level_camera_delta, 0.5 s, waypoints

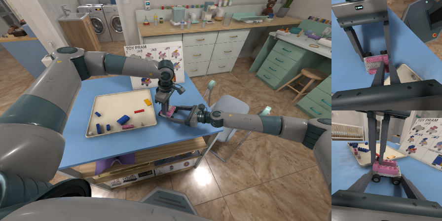R 41 557 463, -84 34 43, 45 0 89, 95. L -2 514 440, 0 100 0, -45 0 -89, 15. Base. Head 12 49. Camera 1378, 0 75 66, 100 0 0

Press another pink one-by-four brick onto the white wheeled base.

R501501500500500500490 L500512500500500500485 B500500500
